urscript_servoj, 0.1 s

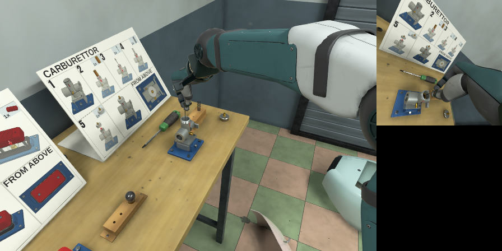R joints -12 14 92 33 -7, 641 131 164, 9 -6 -99, 95 30 7, 0, tips 15 38 125, 16 54 126, 6 43 73. Torso joints 469. Base. Camera 50 264 549, 77 -19 -60, -24 -97 -1
servoj([-0.2038, 0.2388, 1.6044, 0.5810, -0.1207])
rq_move(255)
set_thumb([0.015, 0.038, 0.125])
set_index([0.016, 0.054, 0.126])
set_middle([0.006, 0.043, 0.073])
set_torso([0.469])
set_base([0.000, 0.000, 0.0000])

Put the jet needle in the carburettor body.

servoj([-0.2038, 0.2478, 1.6314, 0.5441, -0.1209])
set_thumb([0.015, 0.040, 0.124])
set_index([0.017, 0.051, 0.125])
